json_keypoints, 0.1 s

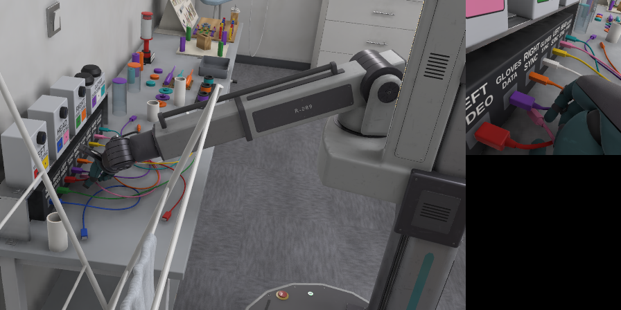R 767 205 21, 48 15 -87, 31 -95 1, 10, tips 19 29 105, 17 72 109, 6 36 86, -8 32 78, -18 32 70. Base. Camera 51 1366 874, 22 -85 -48, -95 -30 10
{"arm": {"points": [709.4, 187.2, 124.6, 761.9, 218.9, 20.4, 771.1, 190.6, 20.7], "thumb": [18.8, 29.3, 104.9], "index": [16.5, 72.3, 109.2], "middle": [6.4, 35.9, 86.0], "ring": [-8.3, 31.9, 78.1], "little": [-18.3, 32.4, 70.2]}, "base": [0.0, 0.0, 0.000]}

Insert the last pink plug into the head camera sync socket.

{"arm": {"points": [699.3, 181.6, 128.1, 751.1, 214.2, 23.8, 760.5, 185.5, 23.9], "thumb": [16.5, 30.1, 103.2], "index": [16.6, 72.9, 108.6], "middle": [5.4, 36.9, 87.1], "ring": [-8.3, 31.8, 77.8], "little": [-18.0, 32.1, 70.9]}, "base": [0.1, 0.0, 0.000]}
